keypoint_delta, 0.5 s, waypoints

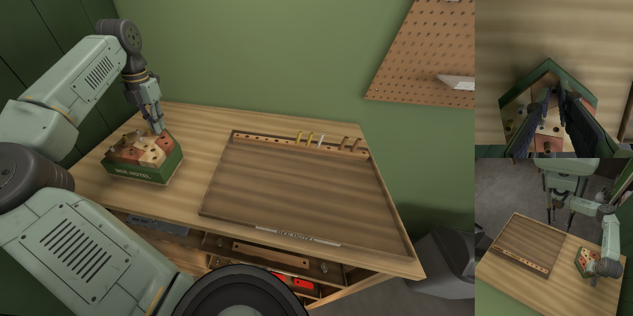R -267 338 490, 2 100 0, 98 -2 -22, 14. Base. Head 2 45. Camera 450, 0 70 71, 100 0 0

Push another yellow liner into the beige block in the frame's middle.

R551470500498500500498500500 B500500499
